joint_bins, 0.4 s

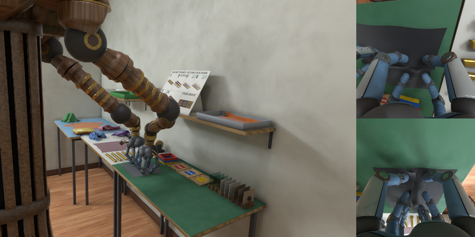R joints 1 58 -101 64 67 -57 -59, 617 197 24, 2 20 -98, -64 76 14, 60, tips 0 -39 178, 40 0 179, 0 40 179, -41 0 179. L joints -34 49 98 80 -44 -87 -105, 640 336 24, -2 -19 -98, -64 76 -14, 60, tips 0 39 178, 41 0 179, 0 -40 179, -40 0 178. Torso joints 461. Base. Camera -209 -1042 627, 65 74 -17, 76 -65 5

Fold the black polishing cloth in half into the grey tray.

129 128 127 131 127 127 130 68 128 133 128 123 128 128 128 124 128 132 128 128 128 128 128 128 128 128 128 69 128 123 128 124 128 128 128 132 128 133 127 128 128 128 128 128
